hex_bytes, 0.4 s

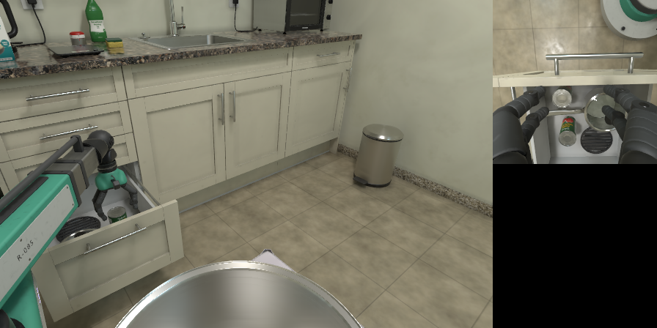R -434 646 847, 7 99 -10, -79 0 -62, 87, tips 19 -52 147, 18 51 147, -18 52 147, -18 -51 146. Camera 1119, 1 48 88, 100 -1 0

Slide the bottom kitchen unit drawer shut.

C278A587C7FE88D8004FD800800800800800800800800800800800800
